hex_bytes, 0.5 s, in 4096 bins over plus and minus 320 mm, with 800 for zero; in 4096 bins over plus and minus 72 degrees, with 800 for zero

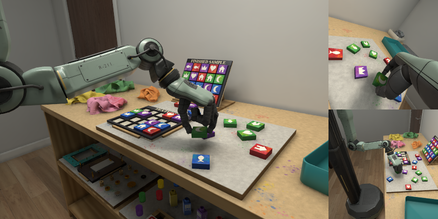R 92 270 593, 7 100 2, 97 -6 -25, 25, tips 20 25 149, 20 86 150, 8 53 80, -13 50 72. Base. Camera 348, -2 33 94, 100 5 0

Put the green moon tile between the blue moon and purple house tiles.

9E363A7FF7B88039DAEA4800800800800800800800800800800800800800800800
